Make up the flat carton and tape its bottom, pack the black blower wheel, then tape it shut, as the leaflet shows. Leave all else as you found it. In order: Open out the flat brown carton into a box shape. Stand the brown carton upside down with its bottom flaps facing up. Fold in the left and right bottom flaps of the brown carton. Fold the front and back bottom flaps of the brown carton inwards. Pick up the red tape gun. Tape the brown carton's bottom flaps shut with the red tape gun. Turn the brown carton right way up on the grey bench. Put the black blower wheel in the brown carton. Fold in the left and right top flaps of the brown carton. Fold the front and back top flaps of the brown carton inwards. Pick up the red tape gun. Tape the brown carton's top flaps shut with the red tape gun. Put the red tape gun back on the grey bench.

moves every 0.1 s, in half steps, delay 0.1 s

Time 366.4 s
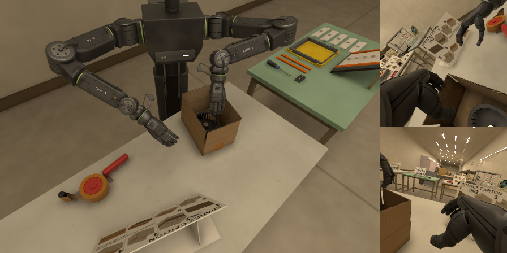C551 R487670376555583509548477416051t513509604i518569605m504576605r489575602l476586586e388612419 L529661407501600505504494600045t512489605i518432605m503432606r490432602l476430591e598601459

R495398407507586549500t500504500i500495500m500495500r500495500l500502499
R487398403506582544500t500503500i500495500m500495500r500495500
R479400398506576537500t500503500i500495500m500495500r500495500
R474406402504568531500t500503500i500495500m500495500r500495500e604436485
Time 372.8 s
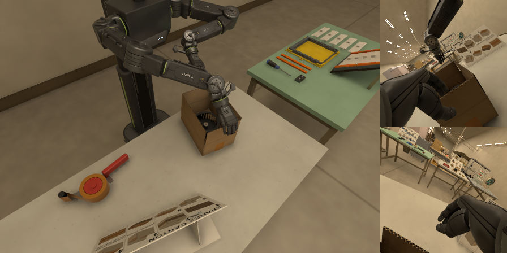C551 R548668383519598499540491409004t512531604i517548605m503548605r489548602l477550592e456610419 L511668463501591459456537582029t513488605i518446606m503447605r490449602l477443592e558629549

Lt500488500l500504500
Lt500488500
Lt501493498i499506498m500503499
R498500501 L498502501t500499500i500501500m500501500
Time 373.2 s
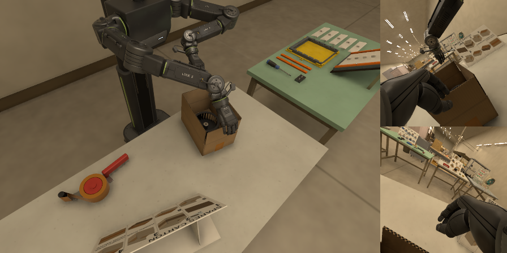C551 R548667383520598499540491409004t512531604i517548605m503548605r489548602l477550592e456610419 L511668463501591459456537582010t513474605i518452606m503452605r490451602l477450592e558629549

R498520504 L499520498t500498500i500501500
R496544508 L501544497t501490497i500504498m500502499e497522499
R493562512 L503562493t500498500i500499500m500499500e495530496
R490568517 L505568487m500499500
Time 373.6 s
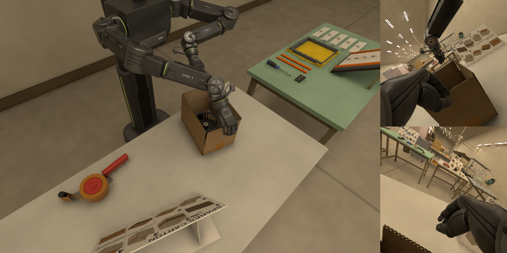C551 R548670383519598499540491409004t512531604i517548605m503548605r489548602l477550592e457611419 L511670463501591459456537582003t513469604i518454605m503453605r490452602l477450592e558630549

R484552533 L511554470
R475532549e487494492 L519532453
R470514562e484476491 L524514440
R465506570e480476489 L529506432
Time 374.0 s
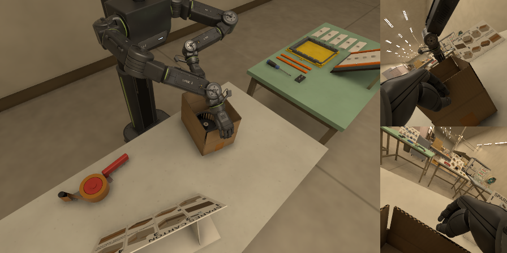C551 R546679387520598499540491409004t512531604i517548605m503548605r489548602l477550592e456614418 L513680459501591459456537582004t513469604i518453605m503452605r490452602l477450592e557635547

R464512571e484482491 L530512431
R465518570 L533520431
R462532562t500496501 L534532440m500496502
R461542556t500494501 L537542448m500495502
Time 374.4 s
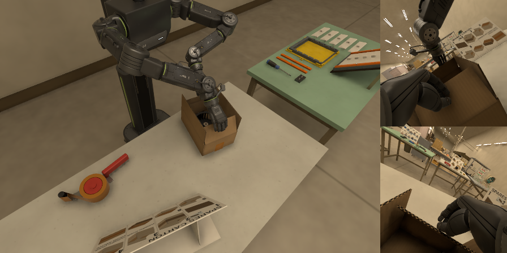C551 R541681396520598499540491409001t513535604i517548605m503548605r489548602l477550592e453610416 L517681449501591459456537582002t513469604i518453605m504456604r490452602l477450592e556635541

R461554546t500492502 L536552461m500495502e490520482
R462562536t499490502 L535558469
R469572526t497489503 L527564479m500495503r499497501
R478576517t497488503 L519570485m499495503
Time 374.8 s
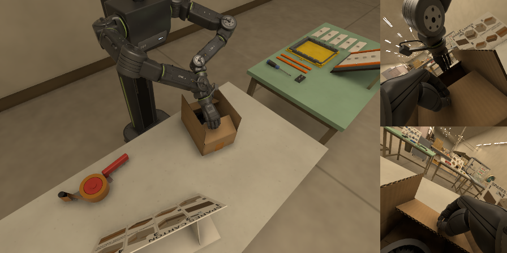C551 R535688405520598499540491409000t515536603i517548605m503548605r489548602l477550592e451612415 L524689440501591459456537582003t513469604i518453605m504454604r490453602l477450592e555638538

R485562510t496488503 L510556490m500499500r500499500
Rt498497501i500499500 L505536497m500502499r500501500
Rt500503499 Lt498501501
Rt501505499m500500501 Lt498502501
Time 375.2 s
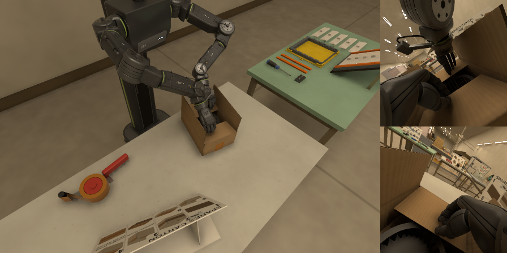C551 R532698407520598499540491409010t512526606i517548605m503548605r489548602l477550592e451618414 L526697438501591459456537582004t514468604i518453605m503450606r489451602l477450592e553643537

hold
Rt500502500 Lt498504501
R500486500 L498484501t497509501i500495500m500496499r500495500l500496500
R500444500 L498442501t497517501i500490500m500491500r501493500l500492500e512462499
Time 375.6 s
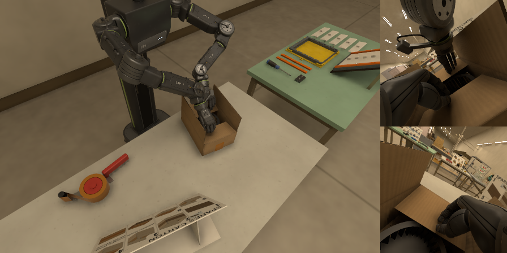C551 R532699408520598499540491409004t513530605i517547605m503547605r489548602l477550592e451618414 L527698438501591459456537582002t514466604i518453605m503452606r489452602l477450592e553643537

R500400500 L498398501t497525500i500485500m500489500r501488500l500486500e519432499
R498368501m500502501 L497368502t499531498i500483500m500485500r500486500l500486500e521416503
R496358501 L497360502t500532496i500482500m500483500r500482500l499484500e518410502
R490360500502496499500 L498364501t501523497i500482500m500481500r500479500l500484498e514410503
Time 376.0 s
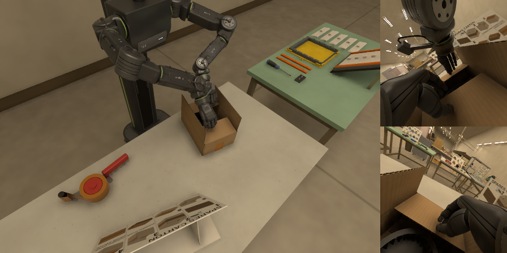C551 R532687407520598499540491409004t512531605i517547605m503547606r489548602l477550592e448611413 L527686438501591459455537581036t511488605i518438605m503440605r490441602l477437592e555635538

R472380490506488491500 L501386497506502501500t501511500i500482500m500481500r500482500l501485496
R434416477514472474500 L505432489511506502500t502503501i500482498m500480499r500480499l500484493
R395454467521458459500 L510476479519510504500t501508497i500483494m500480495r500481496l500485491
R369480471527450450500 L515508465529514504500t502513493i500485492m500482493r500484494l500485489
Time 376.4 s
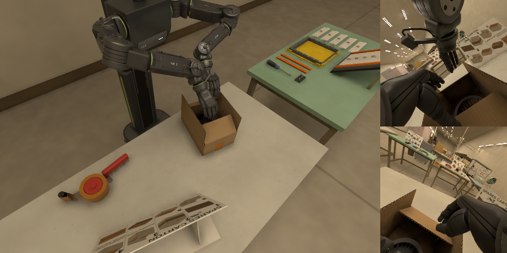C551 R529667407524597503544491411004t512531605i517547605m503548606r489548602l477550592e438601410 L527668438500592461456535583081t512510603i518415605m503417606r490417603l477418589e557622538

R357496486526448449500e272556474 L519518450539518507500t501518490i500483489m500482489r500483489l499486488
R358504512525450451500 L526518436547524509500t498515490i500484488m500488492r500484488l497486487
R375518530520458458500 L530522434547524509500t499510491m500490492
R415538531516470470500 L524542447534518508500l498494493
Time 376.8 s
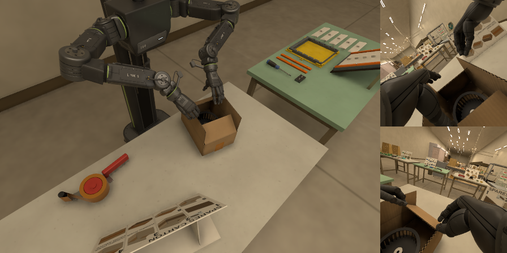C551 R509665404545586524564488424004t512531605i517547605m503548606r489548602l477550592e402609404 L530670431494598480464516592081t513527594i518396597m503395595r490395592l476402577e554615530

R456558525509482482500 L515568468521512505500i500497496l499497496
R490570517 L508592487e484546462
R505566514e507536495 L503604498i500499499e488554475
R508544509e517530496 L501602502e488554479
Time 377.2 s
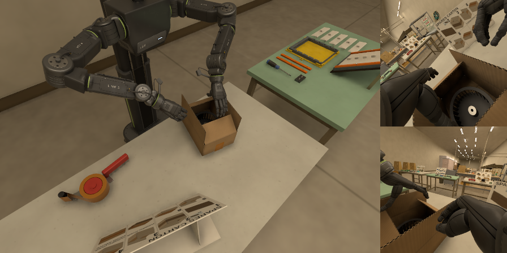C551 R499672408552577536572483433004t512531605i517547605m503548606r489548602l477550592e389618406 L533679425490599497472500596081t513531589i518390590m503389591r490389588l474396572e549615519

R507522507 L498596504
R506508505 L498592504
L499582506
R505500504 L499558506
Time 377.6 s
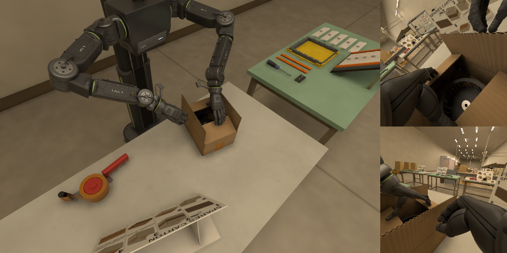C551 R500678409552577537572483433004t512531605i517547605m503548606r489548602l477550592e390622405 L533693424490599497472500596081t513532589i518390589m503389590r490389588l474396571e548624517

Lt500499500
R502500503 Lm500502502
hold
Lt499499501m500503502
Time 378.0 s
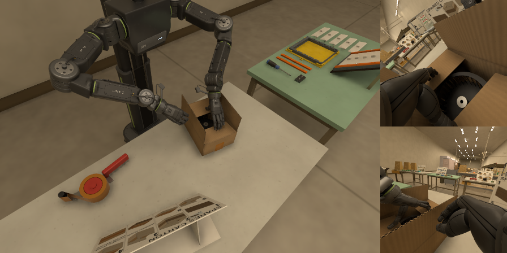C551 R501678409552577537572483433004t512531605i517547605m503548606r489548602l477550592e391622405 L533702424490599497472500596081t513531588i518390589m504387589r490389588l474396571e547628516

Lt500500501m499504503
hold
R501498504 Lt499499501m499505503
R502498506
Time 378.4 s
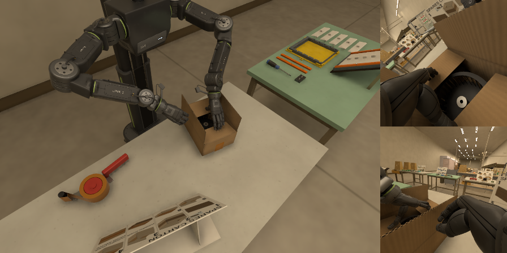C551 R501678409552577537572483433004t512531605i517547605m503548606r489548602l477550592e391622405 L533702424490599497472500596081t513532589i518390589m503388590r490389588l474395571e547628516

Lt499499501
Lm500505503
hold
Lm500506503
hold
Lm500506503
L499508503m499505503
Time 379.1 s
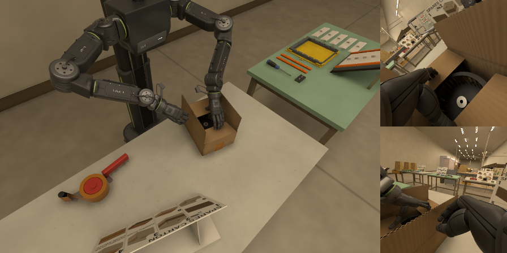C551 R501678410552577537572483433004t512531605i517547605m503548606r489548602l477550592e391622405 L533702424490599497472500596081t513531589i518390589m504389590r490389588l474395571e547628516

L499512503
L501516504m499505503
L501518504
L501520504m500504503
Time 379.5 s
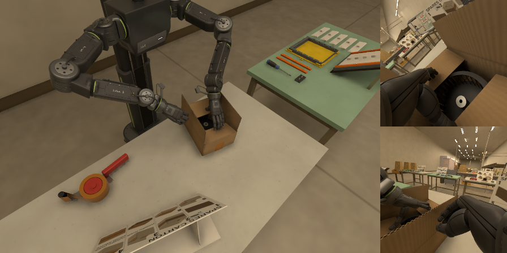C551 R501678410552577537572483433004t512531605i517547605m503548606r489548602l477550592e391622405 L533703424490599497472500596081t513531589i518390589m503390591r490389588l474395571e547629516

L499520503
L501524504
L499526503t499499501
L502500499500500500500m500503504
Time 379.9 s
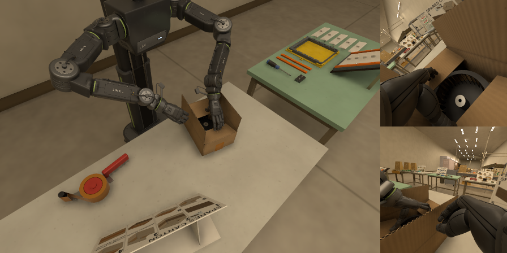C551 R501678410552577537572483433004t512531605i517547605m503548606r489548602l477550592e391622405 L533704424491599495472502596081t513531589i518390589m503390590r490389588l474395571e547630516

L501498502504500502500
hold
hold
Lm499500501
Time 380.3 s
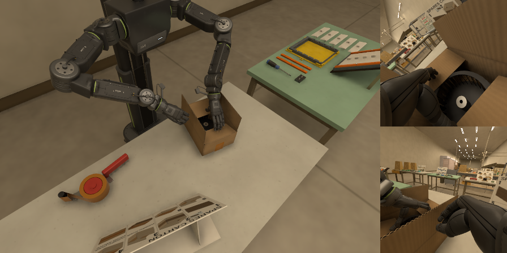C551 R501678410552577537572483433004t512531605i517547605m503548606r489548602l477550592e391622405 L533703424491599495472503596081t513531589i518390589m504392592r490389588l474395571e547630516

hold
R502500503 L498506504m499499501
R520502511 L499510506
R541504521 L499514506t500500501m500499500
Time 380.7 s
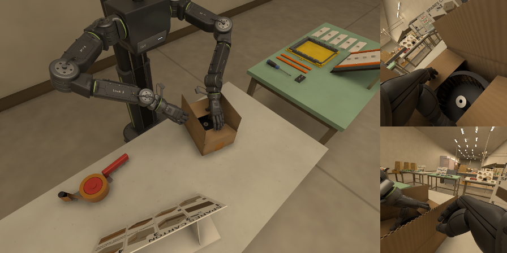C551 R501678410552577537572483433004t512531605i517547605m503548606r489548602l477550592e391622405 L533703424490599495472502596081t512531589i518390589m503391592r490389588l474395571e547630516

R558504528 L501516504504500502500m500499500
R565506531 Lm500499500
R564506529
R558510528i501503501 L499512503t498500499m500498500
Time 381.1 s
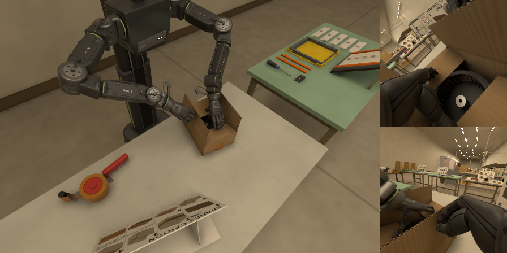C551 R509679414552577537572483433003t512531605i517545604m503548606r489548602l477550592e398624404 L533704424491599495472502596081t513531590i518390589m503390591r490389588l474395571e547631516

R555516528
R551520526i501506502
R546524524i501507503 Lt503500500
R538526520i501508503 Lt504500500
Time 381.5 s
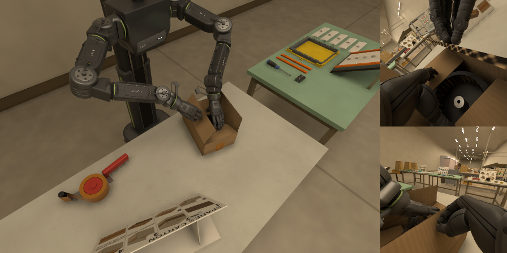C551 R517681417552577537572483433002t512531605i517543604m503547605r489548602l477550592e407628403 L533704424491599495471502596081t509531589i518390589m502389590r490389588l474395571e547631516

R527522515i501509503e533514502 Lt505500500m502499501
Ri501508502m500501500e523506501 Lt505500500m503499502
hold
Ri501506501m500502501
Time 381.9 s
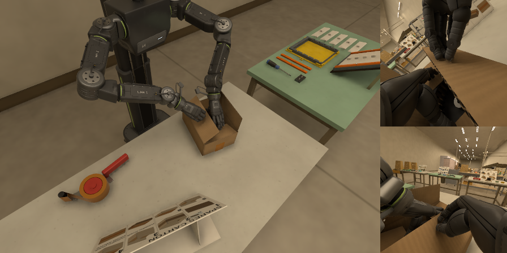C551 R521684419552577537572483433003t512531605i518547606m503546604r489548602l477550592e412630404 L534704424491599495471502596081t512531588i518390589m502389590r490389588l474395571e547631516

R504504502m500502501 Lt503500501
Lm503500502
R504506502m500503501 L498498504
R508512504i500504501m500503502 L501474504507500503500
R511518505 L503448505m503500501
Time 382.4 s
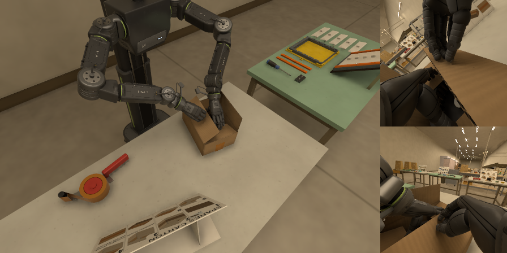C551 R521684419552577537572483433004t512531605i518549605m503546604r489548602l477550592e412630404 L534704425491599495471502596081t514531589i518390589m503389591r490389588l474395571e547631516

R512522507i500502501 L507426507506500501500t501500500e511448509
R511524509i499498500m500505503 L510410510e512440511
R511526509i499496499r500502501 L514396510503500501500t498500499m499501499e511432517
R510526508i500496499r499503501 L518384509m498501499
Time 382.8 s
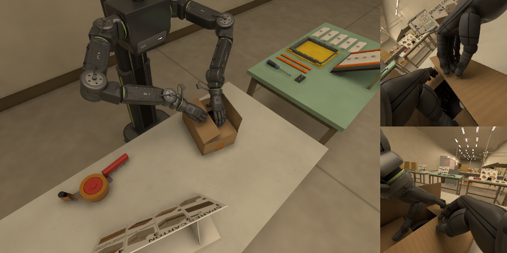C551 R523687420552577536572483433006t512531605i518552607m504547605r490546601l477550592e414632404 L534694425490599498471499596081t515531589i518390589m506389592r490389588l474395571e548624518

R508526509i500497499 L522376511502500503500t498500500
R507524507m500501500r499504502 L540390519498498511500
R506520508m500498499 L566422533491492526500
R505516507 L595458547487486541500
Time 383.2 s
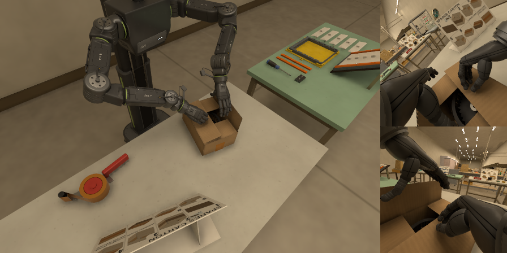C551 R524690420552577536572483433005t512531605i518548605m504550607r490546600l477550592e416635405 L537678426489599499471498596081t513531589i518390589m504390591r490389588l474395571e551614522

R505512507m500498499r500505503 L619486557480480552500
R505512507r500506503 L616506556480480552500
R503510505r499506504 L595528547482482544500
R502510503 L561546533489488530500e505556533
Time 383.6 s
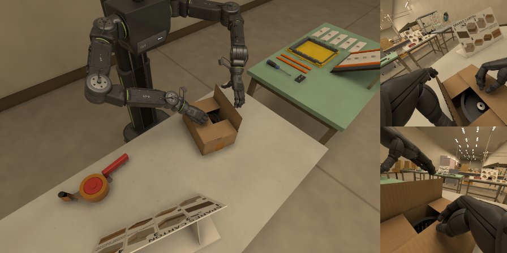C551 R525692421552577536572483433004t512531605i518548605m504548606r490547601l477550592e416636405 L553671433465593488463498593081t513531589i518390589m504390591r490389588l474395571e556620535

Rr499506503 L528566517e498546511
R501510502 L509564506497496507500
Rr499507503 L501546502
hold
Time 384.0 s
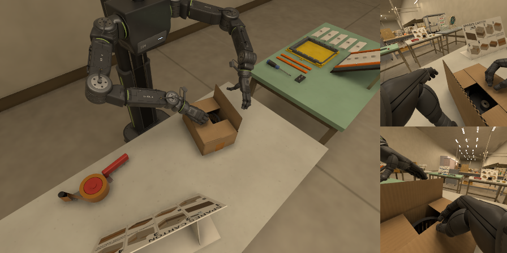C551 R525692421552577536572483433004t512531605i518548605m504548606r490547602l477550592e417637405 L560679437454587481459498591081t513531589i518390589m504390591r490389588l474395571e557628539

hold
Rr498508503
Rr498509504
hold
R499510503
Rr498510504 L501502502
L503502501
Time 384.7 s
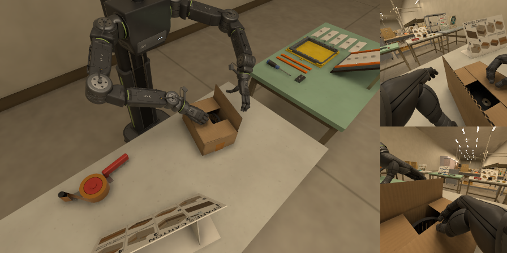C551 R525692421552577536572483433004t512531605i518548605m504548606r490547602l477550592e417637405 L560682437454587481458498591081t513531589i518390589m504390591r490389588l474395571e556629539

hold
Rr498510504
Rr498511504
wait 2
L479498490498500501500
R501512502r498511504 L455496480497500499500
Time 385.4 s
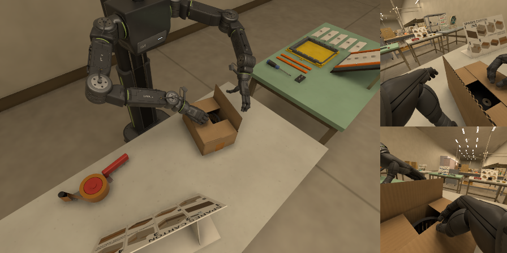C551 R525692421552577536572483433004t512531605i518548605m504548606r490547602l477550592e417637405 L561682437454587481458498591081t513531589i518390589m504390591r490389588l474395571e556630539

Rr498512504 L438496472497502499500
L434496470497502499500
L436500471
L440506473
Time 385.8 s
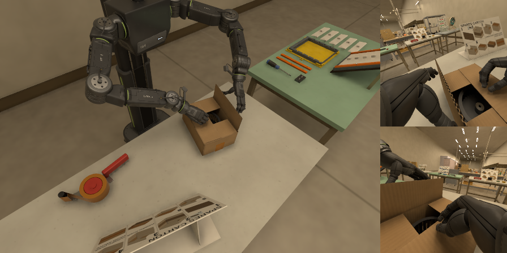C551 R525692421552577536572482433004t512531605i518548605m504548606r490547602l477550592e417637405 L553682434454587480458499591081t513531589i518390589m504390591r490389588l474395571e556629537

Rr497512504 L440516473e491492465
Rr497513504 L438528472t502500500
L439540471t503500500i503501501
L443552473i504501501
